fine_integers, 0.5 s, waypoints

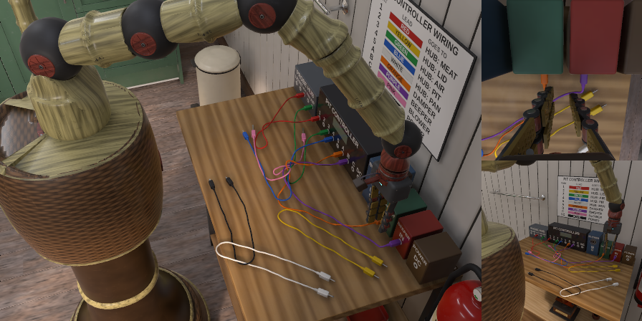R 691 -317 93, 1 0 -100, 5 -100 0, 25. Base. Camera 160 -952 1088, 19 68 -71, 96 -29 -3
69148,-31702,9345,31361,722,83,2480,0,0,0

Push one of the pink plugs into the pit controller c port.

67770,-12062,9695,30070,8916,-19,2477,-9,-1,-4
